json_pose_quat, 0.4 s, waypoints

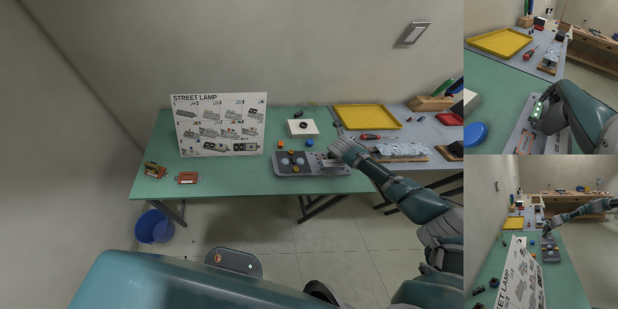R 637 -389 903, 37 7 -93, 23 -97 2, 23, tips 16 20 124, 15 71 125, 6 45 63, -10 43 56, -22 42 50. Base. Camera 124 9 1511, 56 12 -82, 20 -98 0
{"arm": {"position": [0.637, -0.389, 0.903], "rotation": [0.012, -0.975, -0.114, -0.189], "gripper": 0.023, "thumb": [0.016, 0.020, 0.124], "index": [0.015, 0.071, 0.125], "middle": [0.006, 0.045, 0.063], "ring": [-0.010, 0.043, 0.056], "little": [-0.022, 0.042, 0.050]}, "base": [0.000, 0.000, 0.000]}

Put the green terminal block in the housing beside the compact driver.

{"arm": {"position": [0.637, -0.388, 0.893], "rotation": [0.018, -0.974, -0.116, -0.192], "gripper": 0.008, "thumb": [0.020, 0.062, 0.108], "index": [0.022, 0.030, 0.107], "middle": [0.006, 0.044, 0.063], "little": [-0.022, 0.042, 0.051]}, "base": [0.001, 0.000, 0.000]}
